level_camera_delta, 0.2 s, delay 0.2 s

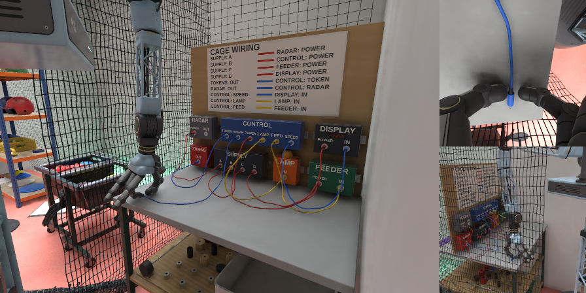R -295 381 838, -15 99 4, -63 -6 -78, 15, tips 0 -20 158, 30 125 157, 0 18 160, -30 124 157. Base. Camera 390, 0 22 98, 100 0 0

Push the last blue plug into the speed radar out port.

R500506500500500500498t500501500i500500500m500498500r500500500 B500500500
